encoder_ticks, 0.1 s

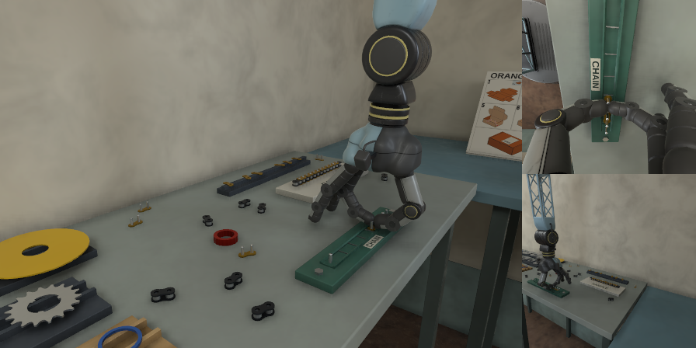R joints 5 37 -1 139 -12 0 2, 484 -48 882, 6 -2 -100, 100 7 5, 0, tips 0 -14 158, 30 96 176, 0 9 160, -30 96 175. Torso joints 606. Camera 221 524 1159, 65 -70 -30, -74 -68 0
2108,2474,2039,3628,1910,2053,2076,0,0,-14,158,30,96,176,0,9,160,-30,96,175,606

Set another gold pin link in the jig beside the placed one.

2126,2463,2055,3630,1910,2063,2075,2,0,-16,158,30,97,176,0,11,160,-30,96,175,606
